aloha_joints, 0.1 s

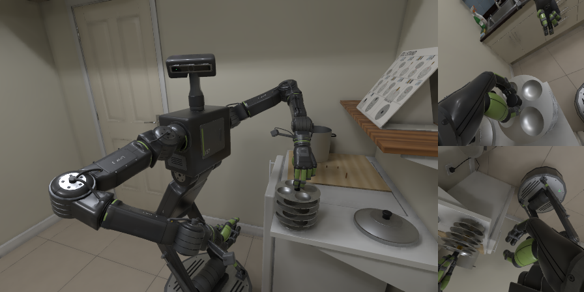R joints 52 85 -77 115 -41 55 -85, 330 -208 974, 4 100 5, -12 5 -99, 17, tips 15 31 124, 23 63 125, 6 63 125, -10 40 66, -21 39 60. L joints 120 38 -124 112 107 -33 0, 441 65 1028, -1 3 -100, -44 90 3, 25, tips 17 -27 125, 24 -67 125, 6 -67 125, -10 -40 64, -21 -40 58. Torso joints 450. Base. Camera 636 -702 1450, -55 76 -34, 82 57 -4
[2.097, 0.656, -2.172, 1.959, 1.871, -0.572, 0.000, 0.26, 0.017, -0.027, 0.125, 0.024, -0.067, 0.125, 0.006, -0.067, 0.125, -0.010, -0.040, 0.064, -0.021, -0.040, 0.058, 0.903, 1.485, -1.346, 2.002, -0.718, 0.955, -1.490, 0.17, 0.015, 0.031, 0.124, 0.023, 0.063, 0.125, 0.006, 0.063, 0.125, -0.010, 0.040, 0.066, -0.021, 0.039, 0.060, 0.450, 0.000, 0.000, 0.000]

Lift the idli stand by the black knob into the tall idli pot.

[1.945, 0.682, -2.004, 1.851, 2.065, -0.741, -0.446, 0.10, 0.017, -0.057, 0.112, 0.022, -0.051, 0.120, 0.006, -0.053, 0.119, -0.010, -0.040, 0.061, -0.021, -0.040, 0.056, 0.903, 1.486, -1.345, 2.000, -0.716, 0.957, -1.492, 0.17, 0.015, 0.031, 0.124, 0.023, 0.063, 0.125, 0.006, 0.063, 0.125, -0.010, 0.040, 0.066, -0.021, 0.039, 0.060, 0.450, 0.000, 0.000, 0.000]
